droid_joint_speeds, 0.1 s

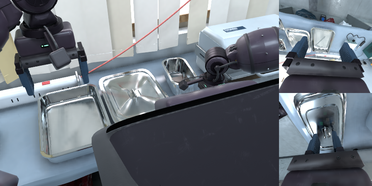R joints 127 86 -100 122 -85 72 -27, 626 -252 42, 0 0 -100, 100 -2 0, 37. L joints 157 89 -76 125 133 -105 76, 495 207 350, 0 0 -100, 0 100 0, 94. Torso joints 94. Camera 50 174 626, 76 -23 -61, -32 -95 -4

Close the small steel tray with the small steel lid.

[-0.15, -0.07, -0.03, -0.02, -0.15, -0.13, 0.05, 0.61, 0.00, -0.01, 0.00, 0.00, 0.00, 0.00, 0.01, 0.00, 0.001]
